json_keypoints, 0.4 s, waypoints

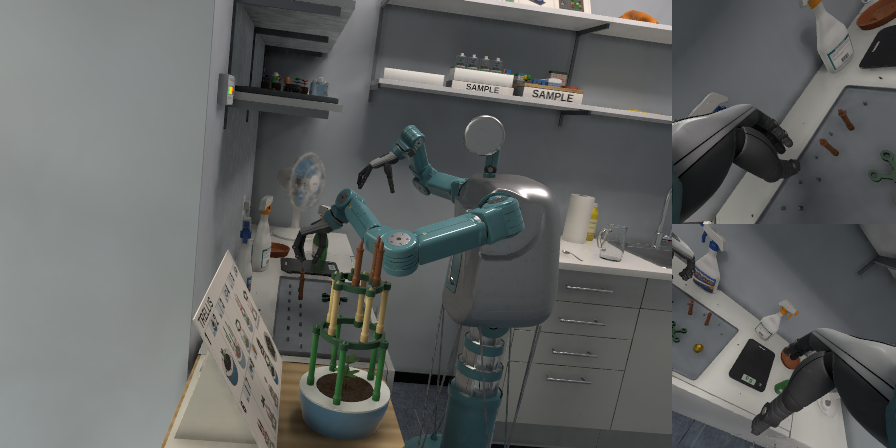R 411 -290 347, 0 0 -100, 100 0 0, 96, tips 15 -12 123, 21 106 124, 4 106 125. L 586 90 156, 3 0 -100, -98 19 -3, 21, tips 15 -29 124, 21 -65 125, 4 -65 126. Base. Camera 420 1710 607, 6 -98 -20, -99 -8 12
{"right": {"points": [410.6, -290.2, 467.2, 352.7, -290.3, 347.2, 468.7, -290.3, 347.2], "thumb": [15.0, -12.0, 123.1], "index": [21.2, 105.6, 124.3], "middle": [4.0, 106.3, 125.3]}, "left": {"points": [582.4, 90.8, 275.5, 565.8, 94.2, 155.0, 606.0, 86.5, 156.2], "thumb": [15.2, -29.1, 124.3], "index": [21.4, -65.1, 125.4], "middle": [4.4, -65.0, 125.6]}, "base": [0.0, 0.0, 0.000]}

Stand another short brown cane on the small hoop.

{"right": {"points": [410.6, -290.4, 467.0, 352.6, -290.4, 347.0, 468.6, -290.4, 347.0]}, "left": {"points": [597.2, 43.1, 255.0, 581.3, 46.9, 134.3, 621.2, 37.4, 135.7], "thumb": [15.2, -29.2, 124.3], "index": [21.4, -65.0, 125.5], "middle": [4.3, -65.6, 125.0]}, "base": [0.0, -0.1, 0.000]}
